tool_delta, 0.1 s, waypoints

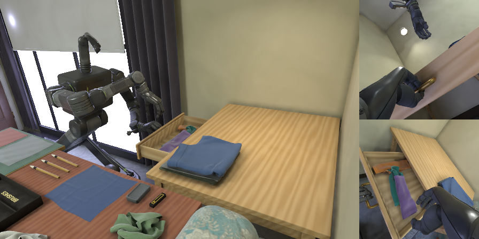R -180 506 1269, -17 99 1, 98 17 -5, 38, tips 15 20 124, 21 73 125, 4 73 125, -13 74 122, -28 76 109. L -180 716 1438, 74 49 -46, -41 87 26, 0, tips 15 -41 123, 22 -49 123, 4 -46 123, -12 -44 120, -27 -52 109. Base. Camera 1413, -3 40 92, 100 7 0

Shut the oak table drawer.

R500500500500500501501t500500500i500500500r500500500l500500500 L498494502500499500500t504474487i498510495m501503498r501500499l501500499 B502500500
